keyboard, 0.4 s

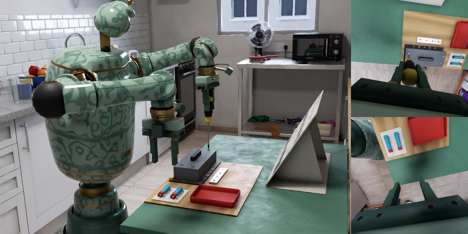R -43 391 1094, 0 100 1, 92 0 -38, 50. L 117 334 1502, 5 100 -5, -50 -2 -87, 29. Base. Camera 568, -1 24 97, 100 3 0

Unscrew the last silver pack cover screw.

L> a3 s2 k1 e51 l1 x10
